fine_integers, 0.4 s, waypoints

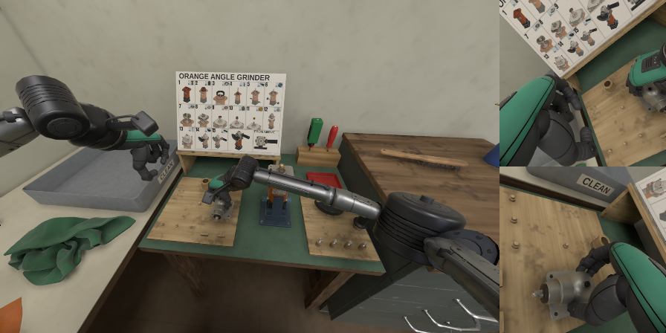R 523 98 51, 0 0 -100, 69 72 0, 40, tips 15 20 124, 24 75 125, 6 74 125, -10 41 57, -22 41 52. L 470 225 242, 0 0 -100, -100 9 0, 15, tips 17 -26 106, 17 -69 107, 6 -44 74, -10 -40 66, -21 -39 59. Base. Head 0 31. Camera 154 0 518, 77 0 -64, 0 -100 0
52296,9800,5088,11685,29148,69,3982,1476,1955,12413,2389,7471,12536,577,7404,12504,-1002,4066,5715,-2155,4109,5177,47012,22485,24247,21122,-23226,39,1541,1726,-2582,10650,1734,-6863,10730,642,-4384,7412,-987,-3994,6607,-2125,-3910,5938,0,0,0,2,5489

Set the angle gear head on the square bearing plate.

52260,8412,12167,11681,29155,84,2451,1811,5446,11222,2194,5567,12036,602,5689,11912,-1011,4300,5578,-2143,4175,5117,46970,22479,24273,21127,-23229,44,1599,1729,-2529,10605,1735,-6857,10734,641,-4383,7402,-997,-4044,6562,-2101,-3903,5928,8,10,0,10,5491
